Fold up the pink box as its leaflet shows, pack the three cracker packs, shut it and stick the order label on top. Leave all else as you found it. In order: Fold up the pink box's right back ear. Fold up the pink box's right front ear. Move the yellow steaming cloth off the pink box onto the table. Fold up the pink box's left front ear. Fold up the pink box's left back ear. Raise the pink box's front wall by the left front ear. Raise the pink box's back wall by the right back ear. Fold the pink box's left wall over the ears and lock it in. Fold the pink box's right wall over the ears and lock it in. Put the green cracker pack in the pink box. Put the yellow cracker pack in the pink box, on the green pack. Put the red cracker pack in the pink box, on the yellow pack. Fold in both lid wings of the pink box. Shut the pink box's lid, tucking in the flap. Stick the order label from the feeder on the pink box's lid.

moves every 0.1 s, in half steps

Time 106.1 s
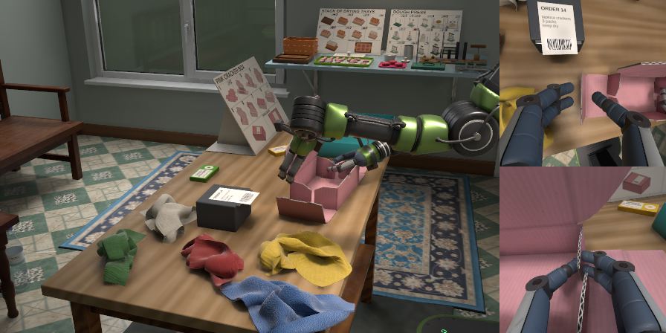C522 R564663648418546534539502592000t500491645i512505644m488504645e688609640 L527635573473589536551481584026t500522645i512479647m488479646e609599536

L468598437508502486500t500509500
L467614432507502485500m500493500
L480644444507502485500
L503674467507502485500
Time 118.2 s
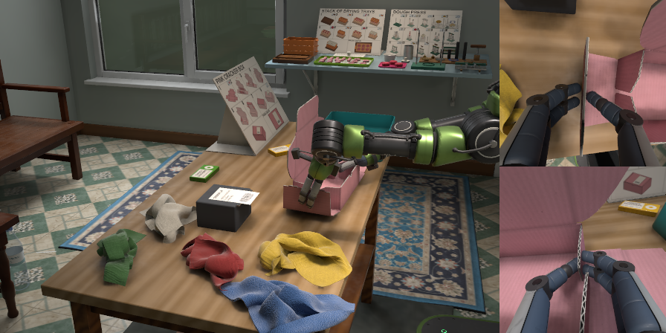C522 R564663648417545533538502593000t500491644i512505644m488504645e688609640 L539657580474594523545490589006t500513646i512489647m488490647e621604539

Lt500495500i500506500m500506500
Lt500495500i500506500m500505500
Lt500495499i500502499m500504499
Lt500493497i500506497m500506497
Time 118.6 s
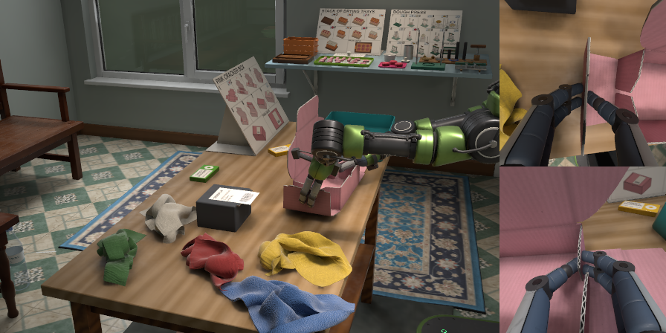C522 R564663648417545533538502593000t500491644i512505644m488504645e688609640 L539657580474594523545490589000t500510646i512493648m488493648e621604539

Lt500482490i500515492m500516492
Lt500472481i500524486m500524486
Lt500470480i500526485m500525485
Lm500526485
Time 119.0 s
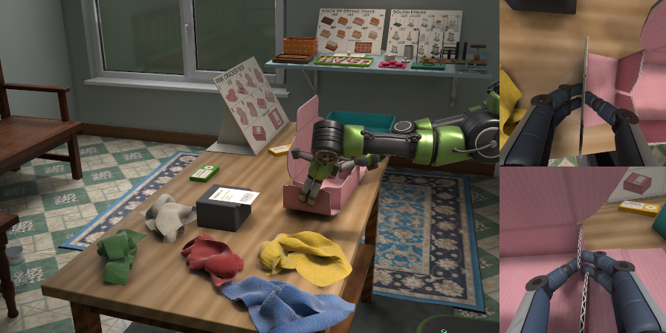C522 R564663648417545533538502593000t500491644i512505644m488504645e688609640 L539657580474594523544490589000t500507644i512494646m488494646e621604539

Lt500472481
hold
Lt500472482
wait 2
L504520505496500495500
L506504512495498496500
L509484525491498498500
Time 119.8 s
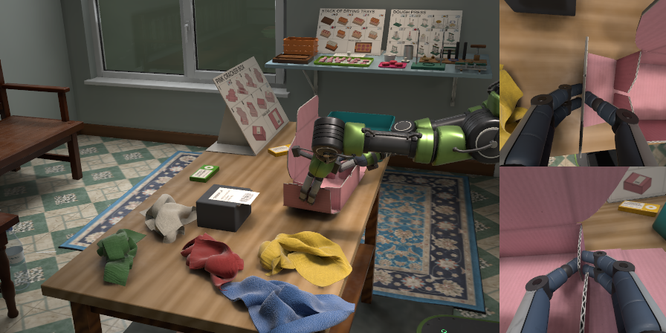C522 R564663648417545533538502593000t500491644i512505644m488504645e688609640 L539655580473594522544492589000t500507644i512494646m488494646e621604539

L513472535487496500500
L518468549486496502500
L520472553486494502500
L514486544
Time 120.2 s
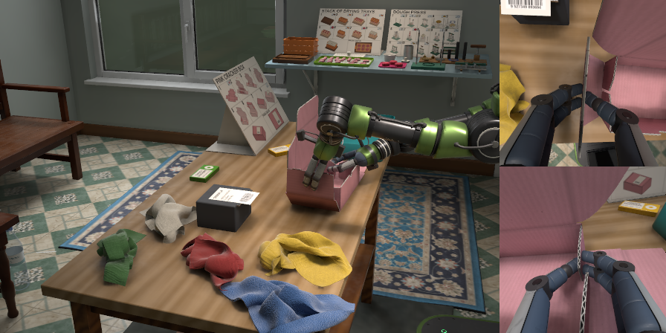C522 R564663648417545533538502593000t500491644i512505644m488504645e688609640 L542647586469594515542500591000t500507644i512494646m488494647e624605541

hold
hold
Lt500474483i500527484m500528483
hold
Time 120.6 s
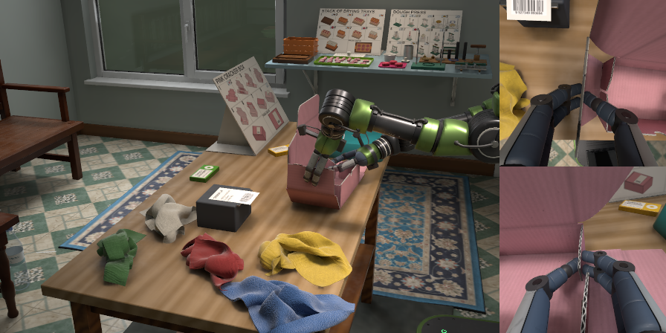C522 R564663648417546532537503593000t500491644i512505645m488504645e688609640 L542645587468594513541501591000t500506644i512493647m488493647e625605542

hold
R492530494 L497534498502502494500
R492528494508506503500 L491546485503504492500
R492524494511506506500 L489550479506504492500
R492520497511504509500 L487546480
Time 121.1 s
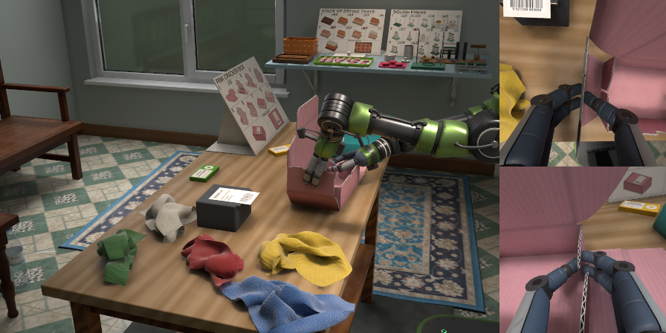C522 R564663648417545533538503592000t500491644i512504645m488504645e688609640 L542647586470594515542499591000t500507644i512494646m488494646e624605542

R492516497511502509500 L491538485503502492500
R492514497510502510500
hold
hold
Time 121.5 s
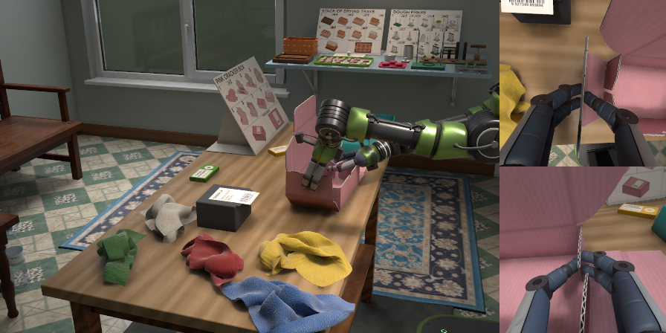C522 R564662648416543534538502592000t500491644i512505645m488504645e688609640 L541649584471594517543497590000t500507644i512494646m488494646e624605541

hold
hold
hold
hold
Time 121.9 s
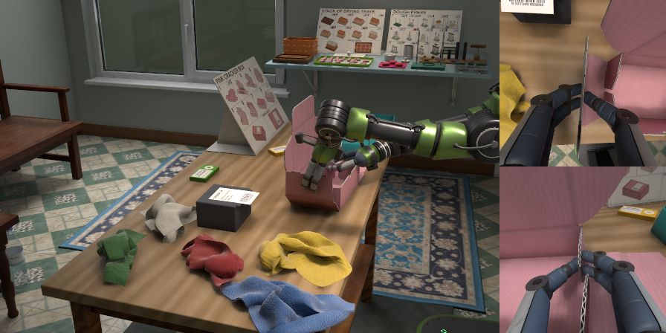C522 R564662648416542534538501593000t500491644i512505645m488504645e688609640 L541649584471594517543497590000t500507644i512494646m488494646e624605541

hold
L499522502
L499520502
hold
L499520502
